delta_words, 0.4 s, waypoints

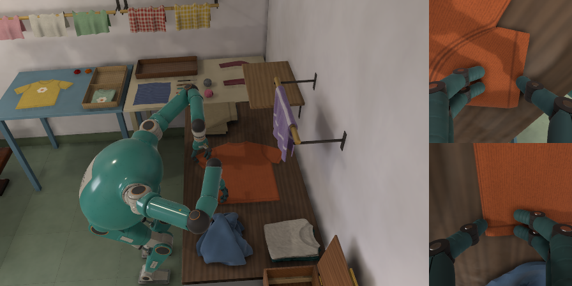R -54 1373 1114, 1 100 0, 100 -1 5, 33, tips 0 -26 146, 12 25 146, -12 25 146. L -135 1372 1400, 0 100 0, -81 0 -58, 40, tips 0 29 145, 12 -28 146, -12 -28 146. Base. Camera 2170, -3 67 74, 100 5 0

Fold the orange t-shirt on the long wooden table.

R right 1 down 3 tipaway 0 close 7t500505500i500497500m500497501 L down 2 tipaway 0 close 6t500496500i500503500m500503500
